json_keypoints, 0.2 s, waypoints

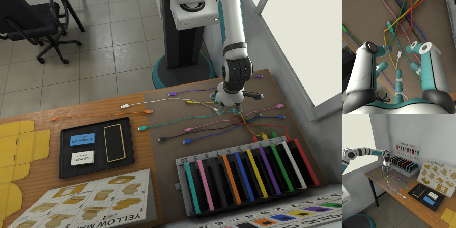R 699 -9 926, -2 16 -99, 9 -98 -16, 61, tips 0 -38 147, 37 -12 147, 23 31 146, -23 31 147, -37 -12 147. Base. Camera 977 -294 1599, -38 6 -92, 20 98 -2
{"arm": {"points": [700.7, -28.0, 1044.2, 695.1, 31.2, 932.3, 702.6, -48.8, 919.2], "thumb": [0.0, -38.3, 146.8], "index": [37.1, -11.7, 146.5], "middle": [23.1, 31.2, 146.4], "ring": [-22.9, 31.4, 147.0], "little": [-37.0, -12.0, 146.8]}, "base": [0.0, 0.0, 0.000]}

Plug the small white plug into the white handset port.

{"arm": {"points": [692.7, -23.0, 1024.3, 678.1, 23.4, 907.3, 693.7, -56.3, 902.1], "thumb": [0.0, -38.4, 146.8], "index": [37.2, -11.6, 146.4], "middle": [23.2, 31.3, 146.3], "little": [-36.4, -11.6, 146.7]}, "base": [-0.3, 0.5, 0.000]}
